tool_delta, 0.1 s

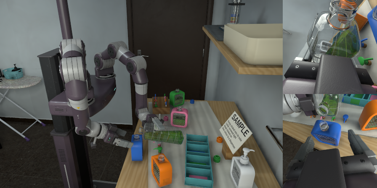R -89 606 864, 78 54 31, 37 0 -93, 94. L 71 601 884, 38 9 -92, -20 98 1, 72. Base. Camera 742, -1 40 92, 100 3 0

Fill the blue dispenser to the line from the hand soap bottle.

R500500500500500500500 L505499497502500505491 B500500500
